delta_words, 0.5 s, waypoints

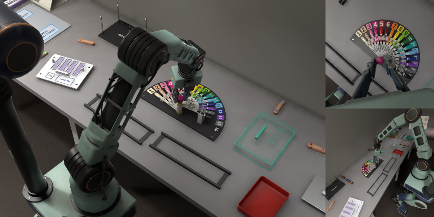R 70 1135 1034, -8 97 24, 96 1 28, 26. Base. Camera 1238, 0 76 65, 100 0 0

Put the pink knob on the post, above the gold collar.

R down 4 tipaway 1 open 13 B500500500
